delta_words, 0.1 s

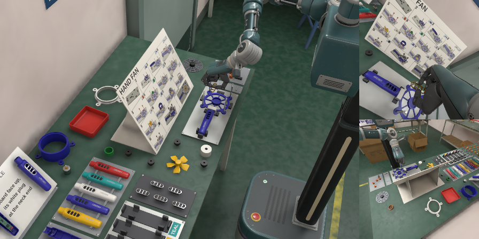R 189 1079 1223, 0 100 0, -95 0 33, 6, tips 18 32 106, 18 61 108, 6 44 64, -10 41 57, -22 41 52. Base. Camera 1963, 4 72 69, 100 -5 0

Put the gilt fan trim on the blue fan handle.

R left 9 down 17 near 43 tipaway 0 close 6t500503498i500496498m500500500r500500500l500500500 B500500500
